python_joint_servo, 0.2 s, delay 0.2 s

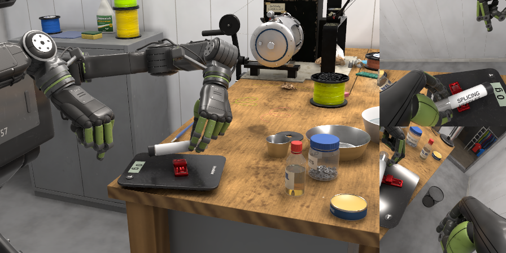R joints 118 46 -92 124 -100 87 -102, 429 -136 117, 0 0 -100, 100 0 0, 0, tips 21 44 80, 17 48 125, 6 44 74, -10 40 66, -22 39 60. L joints 92 34 -79 73 118 -72 -14, 535 85 67, -31 -20 -93, -53 85 -1, 20, tips 15 -28 125, 24 -63 126, 6 -63 125, -10 -43 56, -22 -42 51. Torso joints 314. Camera 947 -853 483, -39 86 -34, 92 40 -4
right.servo_j([2.062, 0.801, -1.601, 2.158, -1.739, 1.515, -1.776])
right.gripper.move(0.000)
right.move_thumb(0.021, 0.044, 0.080)
right.move_index(0.017, 0.048, 0.125)
right.move_middle(0.006, 0.044, 0.074)
right.move_ring(-0.010, 0.040, 0.066)
right.move_little(-0.022, 0.039, 0.060)
left.servo_j([1.599, 0.602, -1.375, 1.274, 2.060, -1.256, -0.244])
left.gripper.move(0.020)
left.move_thumb(0.015, -0.028, 0.125)
left.move_index(0.024, -0.063, 0.126)
left.move_middle(0.006, -0.063, 0.125)
left.move_ring(-0.010, -0.043, 0.056)
left.move_little(-0.022, -0.042, 0.051)
torso.move(0.314)

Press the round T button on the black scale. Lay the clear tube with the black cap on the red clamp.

right.servo_j([2.062, 0.801, -1.600, 2.159, -1.739, 1.515, -1.776])
right.move_middle(0.006, 0.043, 0.074)
right.move_little(-0.022, 0.038, 0.061)
left.servo_j([1.564, 0.573, -1.374, 1.235, 2.051, -1.260, -0.303])
left.gripper.move(0.006)
left.move_thumb(0.016, -0.031, 0.125)
left.move_index(0.024, -0.061, 0.126)
left.move_middle(0.006, -0.062, 0.125)
left.move_ring(-0.011, -0.042, 0.056)
left.move_little(-0.022, -0.042, 0.052)
